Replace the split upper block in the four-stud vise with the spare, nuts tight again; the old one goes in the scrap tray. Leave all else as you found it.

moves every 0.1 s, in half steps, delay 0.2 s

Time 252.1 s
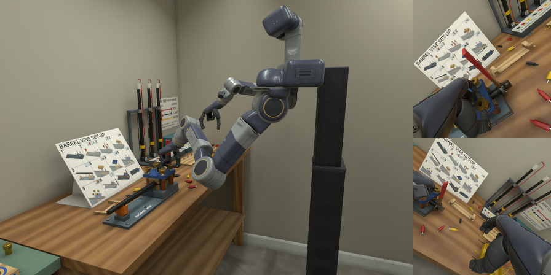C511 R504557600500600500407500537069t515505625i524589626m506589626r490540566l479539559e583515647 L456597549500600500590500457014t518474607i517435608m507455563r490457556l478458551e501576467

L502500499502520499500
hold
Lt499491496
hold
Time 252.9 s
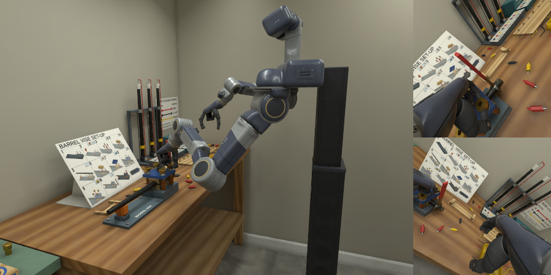C511 R504557600500600500407500537069t515505625i524589626m506589626r490540566l479539559e583515647 L456597549500600500573500432014t517474607i517434608m507455563r490457556l478458551e501575463

L502494499t500504500i500497499
L502490499t499507500i499491499m500501503r500501502l500501501
L500476492501498502500t498507500m500501507r500503503l501503503
L498454482503496501500t499504500m500502507r500502506l500501504
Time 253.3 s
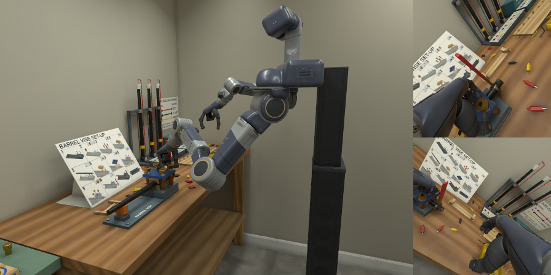C511 R504558600500600500407500537069t515505625i524589626m506589626r490540566l479539559e583515647 L456596549500600500573500432020t518478607i517431608m507455563r490457556l478458551e501575463

L493452458508484506500m500500506r500501504l500501503e503496476
L485468427516468512500m500500505r500500503l501501505
L483484413519462513500r500500502
L485490419516464512500r500500502l501500504
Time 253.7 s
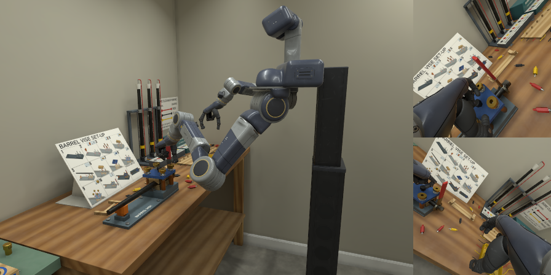C511 R504558600500600500407500537069t515505625i524589626m506589626r490540566l479539559e583515647 L455589545498600503577503436028t516483607i516424607m507457570r490460561l478460555e500574460

L488492437514472510500r500500502l500500502
L492494454509480508500r500500502
L495498472504488505500r500500502
Lm500500501
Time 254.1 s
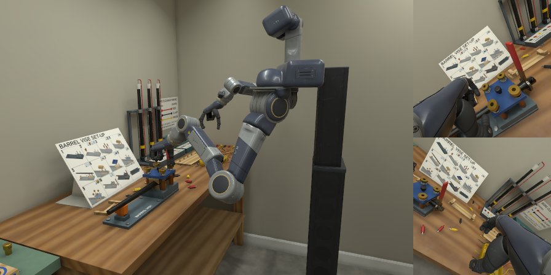C511 R504557600500600500407500537069t515505625i524589626m506589626r490540566l479539559e583515647 L451586527486598515590519461028t517483607i516424607m507457574r490460564l479461559e515583453

hold
L502498499500500500500
hold
Lt504498501i500497502m500500501
Lt527484503i500481507m499501515r500501504l500500501
Lt546464496i501461506m497471545r498491534l500500514
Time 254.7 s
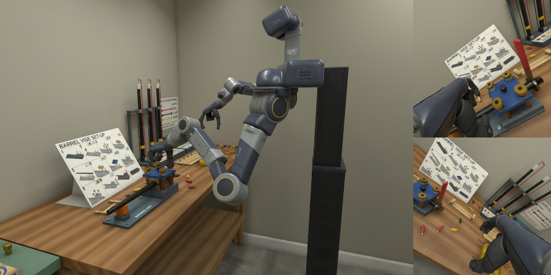C511 R504558600500600500407500537069t515505625i524589626m506589626r490540566l479539559e583515647 L450585525484597516591521465028t517483607i516424607m507457574r490460566l479461560e518584453

Lt547446482i508445492m497418543r494450554l492478540
Lt523438469i508456484m499398513r492406532l481435536
Lt498447468i508480489m501425485r493406496l479424513
Lt486467480i505492492r499444477l485442487
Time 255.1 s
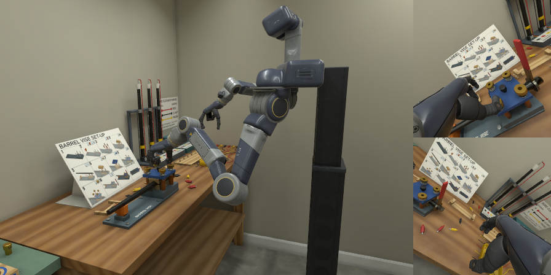C511 R504558600500600500407500537069t515505625i524589626m506589626r490540566l479539559e583515647 L450585525484597515591521465031t563451605i518382614m504427622r488450603l479460579e518584453

Lt491487492i501500500m500494495
Lt494505506i494521517m499522513r501504503l499495495
Lt492521514i491554529m499569515r502549521l503521512
Lt482535513i492580522m501596481r506591502l513558512
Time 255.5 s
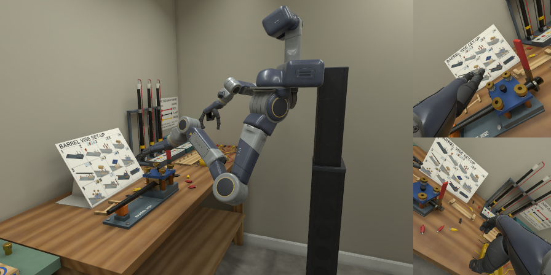C511 R504558600500600500407500537069t515505625i524589626m506589626r490540566l479539559e583515647 L450585525484597515591521465027t561398574i526360600m504352608r482357599l457381590e518584453

Lt471543502i497568507m503574454r507589462l519575481
Lt471537493i501539497m502533455r504551451l516555461
hold
Lt490510498i500503499m500501494
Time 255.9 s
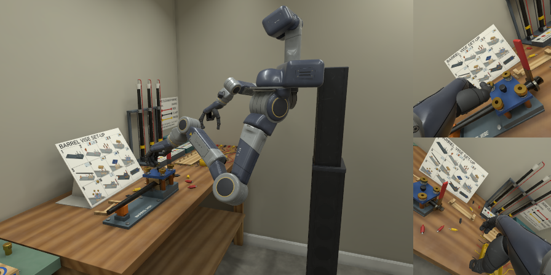C511 R504558600500600500407500537069t515505625i524589626m506589626r490540566l479539559e583515647 L450585525484598515591520465000t542431588i516438628m505450597r488448602l468441599e518584453

Lt495502499m500500498r500500494l501501494
L504502511t497501499r500499495l500500496e492494500
L509506535t499501499l500499496e480492510
L512512553t499501499l500499498
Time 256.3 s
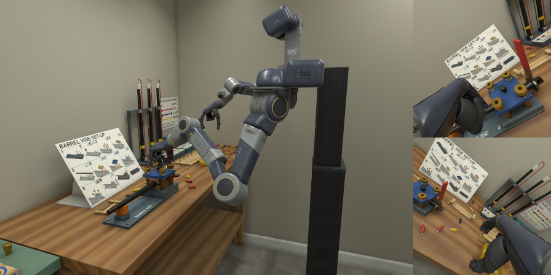C511 R504557600500600500407500537069t515505625i524589626m506589626r490540566l479539559e583515647 L450585525484597515591521465000t523455582i517452625m506456575r490461570l478462563e518584453

L512518557
L509526541i500499500
L506532519
L509526489
